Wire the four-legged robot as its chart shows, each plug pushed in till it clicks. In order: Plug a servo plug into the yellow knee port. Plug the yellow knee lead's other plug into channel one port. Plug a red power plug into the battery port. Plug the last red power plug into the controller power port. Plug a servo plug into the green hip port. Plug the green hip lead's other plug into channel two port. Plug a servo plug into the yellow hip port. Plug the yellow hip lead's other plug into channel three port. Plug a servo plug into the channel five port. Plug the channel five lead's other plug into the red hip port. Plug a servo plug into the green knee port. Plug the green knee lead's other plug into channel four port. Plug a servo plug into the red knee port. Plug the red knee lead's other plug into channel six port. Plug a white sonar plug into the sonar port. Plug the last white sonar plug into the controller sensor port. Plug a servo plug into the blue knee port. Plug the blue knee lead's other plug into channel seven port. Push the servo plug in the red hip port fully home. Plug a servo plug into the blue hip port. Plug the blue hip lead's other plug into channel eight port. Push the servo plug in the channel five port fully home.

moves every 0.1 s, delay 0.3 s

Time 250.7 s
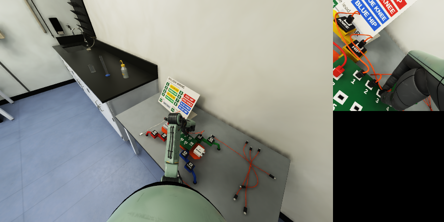C544 R535675371515598485572500570000t518541649i522564651m508553577r486551567e499661282 E500544

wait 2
R500509499
Rm500501499r500501500
R499506499t504521493i504478491m500500501r500501501
R499501500t502509497i501493497m500499506r500499506
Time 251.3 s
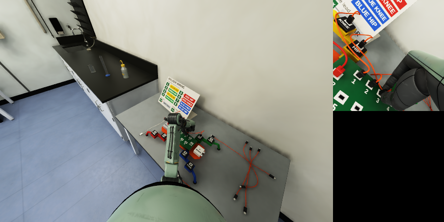C544 R535675371515598486572499570000t518542649i522564651m508553577r486551567e499661282 E500544

R499500500t502497499i499508499m500499510r500497509
Rt502493500i498516500m500501509r500499508
R500496500t502493500i499513499m500500503r500499506
R500490500m500500503r500499504
R500483500t500499500i500501499m500500502
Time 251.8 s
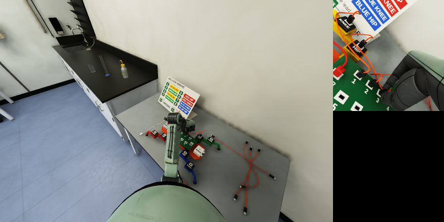C544 R534675371515598485572500570000t518541648i522566651m508552582r487550573e499661281 E500544

R500478500i500499500r500500501
R500471501m500500502
R500465500
R500472500m500499501
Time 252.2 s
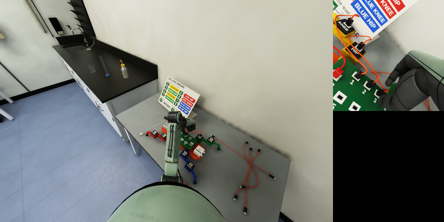C544 R534671371514598485572500570012t520534648i521579650m508553588r487548579e499660283 E500544

R500488500
hold
hold
hold
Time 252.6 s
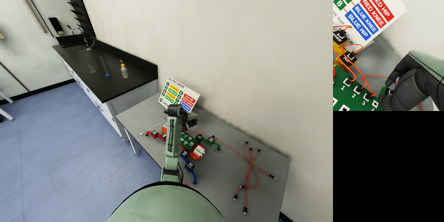C544 R534658371515598485572500570011t520535648i521578650m508553590r487548580e500657290 E500544

Rt500494502i499508502
Rt499479503i498523503
Rt499465501i498538500
Rt500462497i500537496
Rt501472496
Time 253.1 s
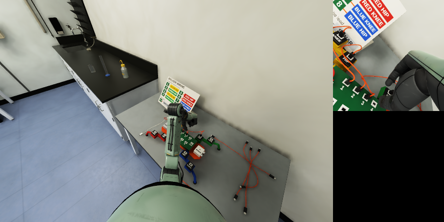C544 R534657371514598485572500570017t520531650i520583651m508552590r487548580e500656291 E500544

hold
hold
Ri500501500
hold
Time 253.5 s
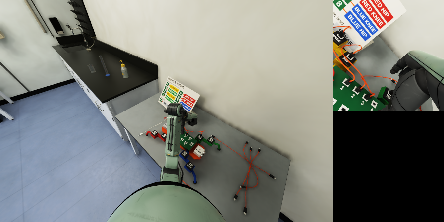C544 R534657371514598485572500570079t520490648i520623649m508552590r487548580e500656291 E500544

hold
R512504504t500507502i500492502
R526509508500499500500t500510501i500489501
R539515512496494503500t500512501i500487501
R548518515493489507500t500511500i500489500
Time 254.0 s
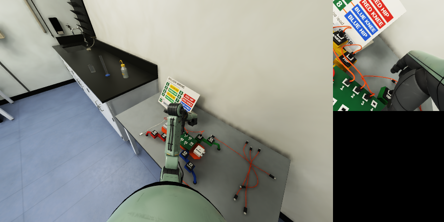C544 R535658371515598485572500570082t520487647i520625648m508552590r487548580e500656291 E500544

R551518516494485512500t499510500i499490500
R549517516495482516500t499510500i499490497
R545517513498483517500t500509497i500490491
R541516509503486518500t501510490i502490486
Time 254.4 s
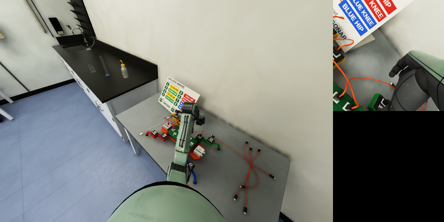C544 R553664376509597478563511577059t520502649i520608650m508552590r487548580e509653294 E500544

R539517507506489519500t502510485i503491484
R539518503510492519500t501509484i502491490
R539521498514496519500t501508489i501491495
R540525492517499518500t501509494i501490499
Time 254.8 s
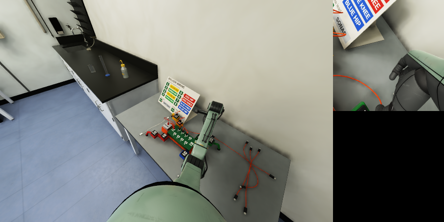C544 R571672381488596476537526589038t520515643i521593638m508552590r487548580e527645299 E500544

R540530483520503517500t501510498i501495500
R539532477520506515500i500495500
R532529477514506509500t500505500i500497500
R523522483507504504500t500501500
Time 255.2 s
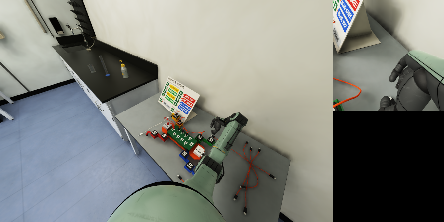C544 R587682380463593494526516595021t522527629i523581630m508552590r487548580e544639294 E500544

R510512492t500501500
Rt500499500
Rt500502499i500496499m500500499r500500499
R500500499t500501500i500500499m500501500r500499500
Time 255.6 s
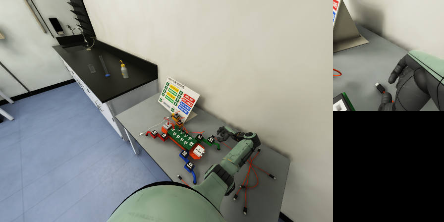C544 R599693373451586513531503595013t522533629i523578631m508552589r487548580e552639284 E500544

Ri500501500r500500501
Rt500501500m500500501r500500501
hold
R500500499
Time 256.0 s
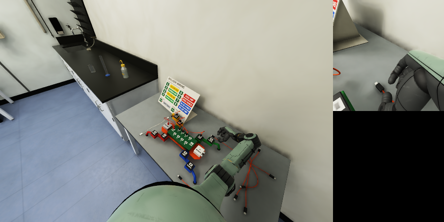C544 R599693373452587513531503595011t522534629i523577630m508553589r487548579e552640284 E500544

hold
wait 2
R496504505
R491508510500501500500
R489510513500503500500
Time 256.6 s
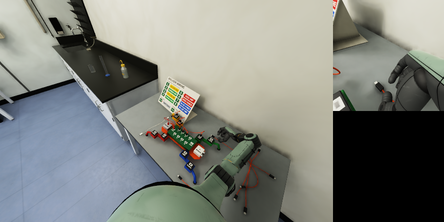C544 R599693372452587513531503595011t522535628i523578630m508552590r487548580e552640284 E500544

R489512512500503500500
R493513508
R496513504501501500500
R499511502
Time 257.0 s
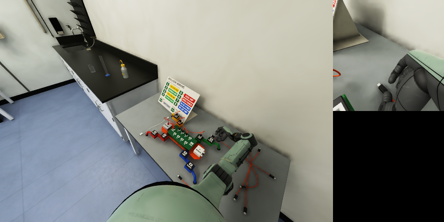C544 R596696376452587514533503594011t522535628i523578630m508552590r487548580e550640285 E500544

R500508500
R500504500
hold
hold
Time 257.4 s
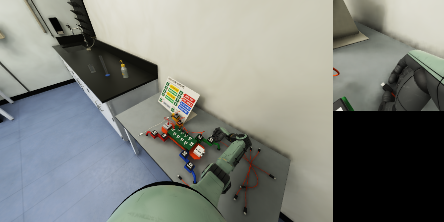C544 R594702378452586515534503594011t522535628i523578630m508552590r487548580e549641286 E500544

Rt500503500i500497500
Rt500505501i500496501
Rt500504500
Ri501496500
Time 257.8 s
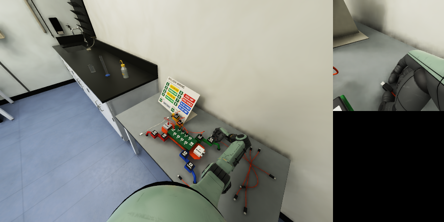C544 R594702379452586515534502594011t522535628i524578630m508552590r487548580e549640286 E500544

Rt500501500i501495500
Rt500501500
Rt500498500i500498500
Rt500501499i500498499m500500499r500500499
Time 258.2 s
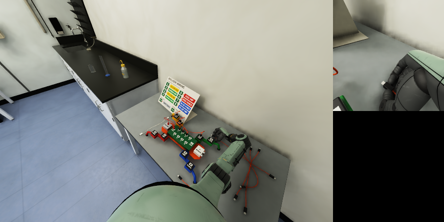C544 R594702379452587516534502594004t522539628i524574630m508552590r487548580e549640286 E500544

Rt501505497i501494497m500499496r500500496
Rt501508496i501492495
Ri501493496m500500496r500500496
Rt500507498i501493497m500500496r500500497
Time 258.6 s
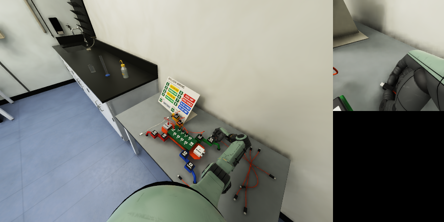C544 R594702379452587515534502594003t522539628i525571630m508552589r487548580e549640286 E500544

Rt501508498i502492497m500500496r500500497
R500495500t501507498m500500496r500500497
R499485500t501507498i501492497m500500496r500501497
R503471499500500499500t501504499i500495498m500500496r500501497
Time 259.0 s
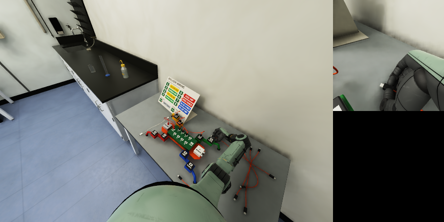C544 R594703378452587515534502594000t522541627i525569629m508552584r487548575e549641286 E500544

R510460497499498498500t501503499i500496498m500500496r500501497
R517452494499497497500t501504499i501495498m500501497r500501497
R524446492499496497500t501505498i501494497
R528443489498495496500t501506498m500502499r500501498
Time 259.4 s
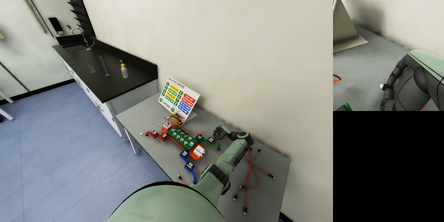C544 R595694378453587515534502594000t522541628i525569630m508552578r487549571e549642285 E500544

R530442485498495495500t501507497i501493496r500502499
R531444481498495495500
R532447477499494495500t501508497i501492496
R533451474499494495500
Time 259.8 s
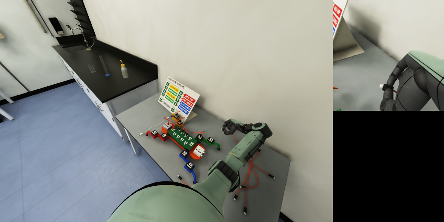C544 R606670373458590511529502596001t522541628i525569630m508554576r486551568e556635286 E500544

R534455471498494495500
R534460468498494494500t501506498i501493496
R534465465499494494500t502507498i502492496
R534469462499494494500t501504499i501494497
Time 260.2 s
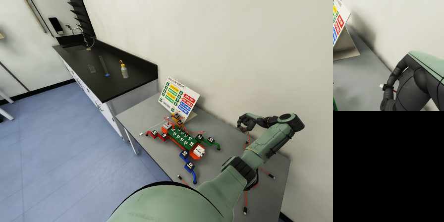C544 R620648362465594506521502598001t522542628i524569631m508554576r486552568e567623286 E500544

R535472460499494493500t502503499i501496498
R535475458499494493500t501503499m500500501r500499501
R533476457499494493500
R530476460499494493500m500499502
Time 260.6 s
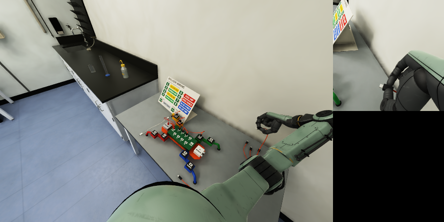C544 R636633346474597502512501599001t522541628i525569631m508554576r486552568e578610281 E500544

R526475463499494492500
R520473470499494492500
R513469478500494493500
R507474487500496494500
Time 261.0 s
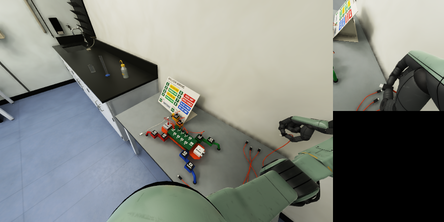C544 R650622328484599499503502600001t522541628i525569631m508554577r486551568e586598273 E500544

R502488495
hold
R500500501
hold
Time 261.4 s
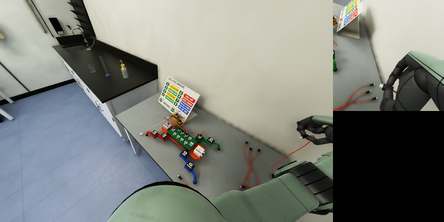C544 R656611319495600498496501600001t522541628i525569631m508553578r486551568e590589268 E500544

hold
R498491498503502496500r500500501
R497483496506504491500
R496481495506504489500
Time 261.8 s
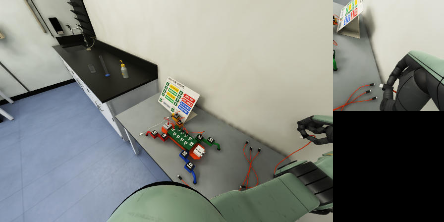C544 R656611319494600498496502600001t522541628i525569631m508553578r486551568e590589268 E500544

R493479499507503489500t501504499i500495498m500501499r500500499
R488476505509502488500t501505498i501494497
R481474511509501488500t501506498i501493497
R473474519508498489500t501507497i501492496m500500499r500501499
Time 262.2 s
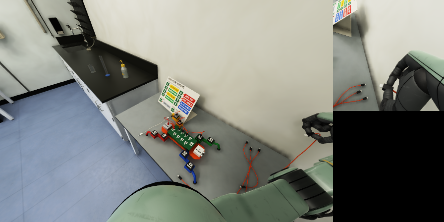C544 R655604318508600506501494600001t522541628i525569631m508553578r486551569e588597266 E500544

R467474527507496490500t502508497
R463474534506495491500
R460475538505494493500
R458475540504493493500
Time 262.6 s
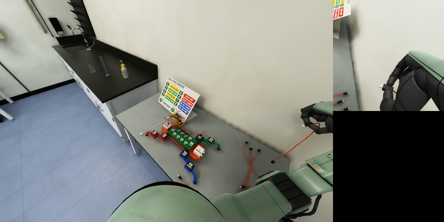C544 R647592325526595519498481598001t522541628i524568631m508554576r486552568e584607267 E500544

R457475540504493493500
R457475539504494493500t501506498i501494497
R457476539503494493500t501505498m500500499
R456477539503494493500t501503499i501496498
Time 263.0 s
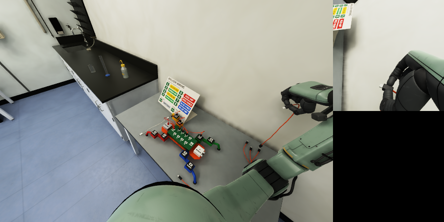C544 R629581342536589528487475596001t523541628i524568631m508554576r486552568e579610278 E500544

R454477539504494493500m500500501r500499500
R454478538504494493500r500499501
R454478537503494493500
R453479536502494493500
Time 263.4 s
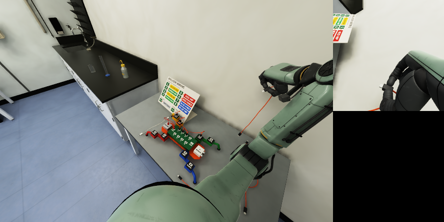C544 R610570360543583536476473593001t523541629i524568631m508554575r486552568e573608292 E500544

R452480536502495493500
R451481536502495493500
R451481536502495493500
R451481536501496493500
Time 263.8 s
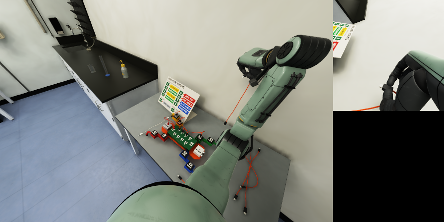C544 R590560377548577543465473589001t523541629i525568631m508554577r487551569e562604307 E500544

R450481536499496494500
R449481535498496494500m500499501
R449481534496496494500t501505498i501495497
R448482533494496495500m500500499
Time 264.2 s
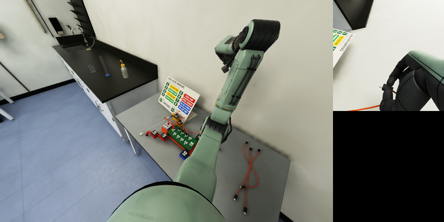C544 R569552394553571547456476586001t523541629i525568631m508554577r486551569e547599322 E500544

R446484532493496496500t501506498i501494497r500500499
R446488530491495496500t501507497i501493496
R445492528491495496500t501508497r500501499
R444498524496496496500i501492496
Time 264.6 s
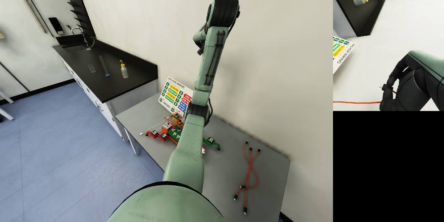C544 R546544409555571544449486585001t523541629i525568631m508553577r486551569e528588335 E500544

R443505520500497496500
R443513516503496496500i501493496
R442518512505496495500t501505498i501495497
R442522509505496495500t501504499i501496498
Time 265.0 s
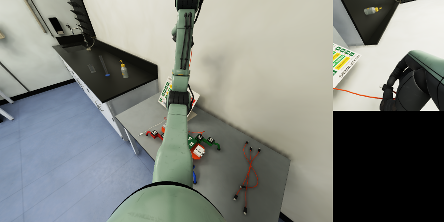C544 R522541421557572540444498583001t523541629i524568631m508554576r486552567e508576342 E500544

R442526507505497496500
R441528505505497496500t501503499
R442528503504497496500m500500501r500499501
R443528502504497496500t501505498i501495497
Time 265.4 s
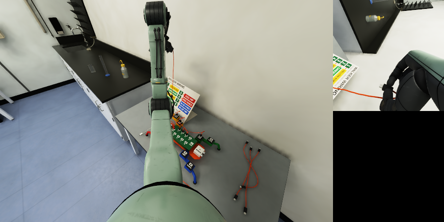C544 R496549427559565548439497579001t523541629i525568631m508554576r486552567e489585341 E500544

R443529501505497497500t500504499i500496498
R444528500505497497500
R445529500504497497500
R449530500504498497500
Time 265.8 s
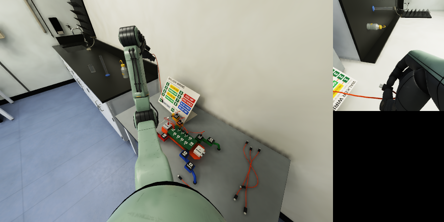C544 R470562429561558554436496576001t523541629i525568631m508554577r487551568e471598335 E500544

R454532499504498498500
R461536499504498498500t501504498
R468541498504498498500
R474548497503498498500
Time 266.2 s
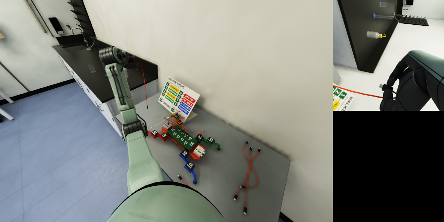C544 R447575429561552560433494574001t522541629i524568631m508554577r487551568e457609327 E500544

R482552495502498498500r500500501
R491551493
R501543490m500500501
R510529488m500499500
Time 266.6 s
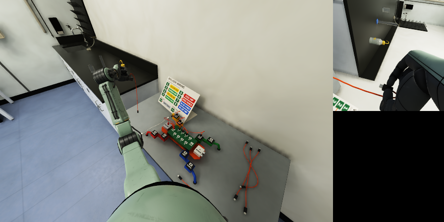C544 R433594429561547564431493572001t522541629i524568631m508554577r487551568e452621317 E500544

R517518487t501505498i501495497m500500499r500500499
R524511485t501504499i501496498
R530508483
R536505480t501504498i501496497
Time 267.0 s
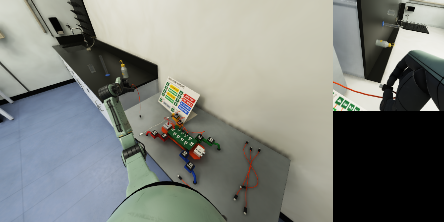C544 R435610424561546564430492571001t523541629i524568631m508553577r487551569e456633308 E500544

R540504477t501505497i501495497
R544503476t501506497i501494497
R546504476t501507497i501493496r500501499
R546506475t501508497
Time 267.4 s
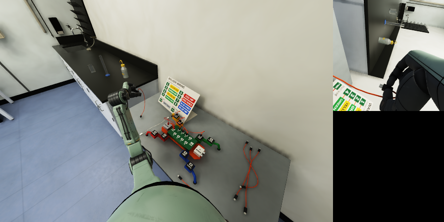C544 R448614415560546565430492571001t523541629i525568630m508554576r487551568e463643302 E500544

R546509475i501492496
R544516476
R540523477
R537530478
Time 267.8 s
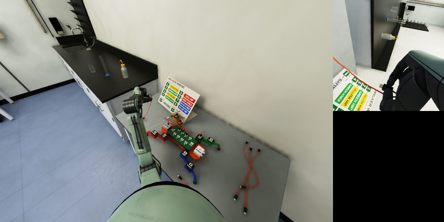C544 R468616404560546565430492571001t523541628i524568630m508554576r486552567e474651295 E500544

R534535479t501507497i502493496m500500499
R532538480t501505498i501495497
R531538480t500503499i500497498
R531537480m500500501r500499501
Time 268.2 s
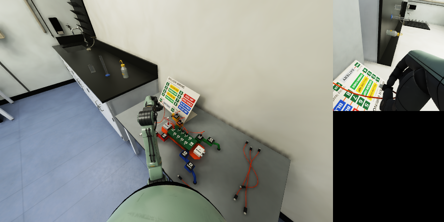C544 R485627394560546565430492571001t523541629i524568631m508554576r486552567e485660282 E500544

R531536481
R529534482i501496498m500500502
R526532483
R523530485
